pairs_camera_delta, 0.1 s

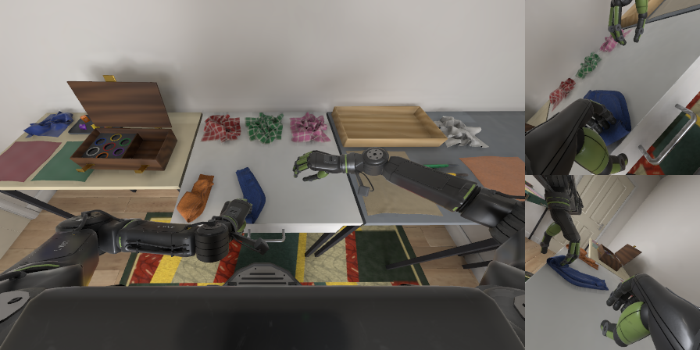R 138 4 621, -47 40 78, -85 -45 -28, 24, tips 15 27 124, 21 66 125, 4 67 125, -13 67 122, -27 68 110. L -60 152 583, 2 50 87, -25 84 -48, 51, tips 15 -14 124, 21 -81 126, 4 -80 125, -13 -80 122, -28 -81 110. Base. Head 0 55. Camera 1363, 0 -57 -82

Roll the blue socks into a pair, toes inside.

R: position x=+0 y=+0 z=+0 grip=-1 thumb thumb_x=+0 thumb_y=+0 thumb_z=+0 index index_x=+0 index_y=+0 index_z=+0 middle middle_x=+0 middle_y=+0 middle_z=+0 ring ring_x=+0 ring_y=+0 ring_z=+0 little little_x=+0 little_y=+0 little_z=+0 | L: position x=-3 y=+11 z=+0 rotation rx=+3.9 ry=+0.8 rz=-0.5 grip=+1 thumb thumb_x=+0 thumb_y=+0 thumb_z=+0 index index_x=+0 index_y=+1 index_z=+0 middle middle_x=-1 middle_y=-1 middle_z=+1 ring ring_x=+0 ring_y=+0 ring_z=+0 little little_x=+0 little_y=+0 little_z=+0 | base forward=+0 left=+0 turn_left=+0.0 | head pan=-0.2 tilt=+0.0
